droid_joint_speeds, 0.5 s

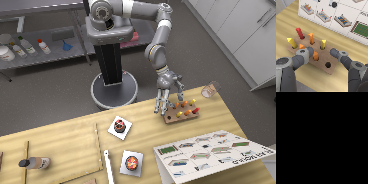R joints -92 99 -91 124 118 81 3, 637 300 132, 71 33 -62, 42 -91 1, 40, tips 0 -33 176, 30 125 157, 0 30 178, -30 123 159. Torso joints 881. Camera 856 -19 770, -44 18 -88, 25 97 7

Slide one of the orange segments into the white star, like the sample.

[-0.01, 0.00, -0.01, -0.04, -0.02, 0.04, -0.01, 0.74, 0.000, 0.000, 0.000, 0.000, 0.000, 0.000, 0.000, 0.000, 0.000, 0.000, 0.001, -0.002, -0.001]
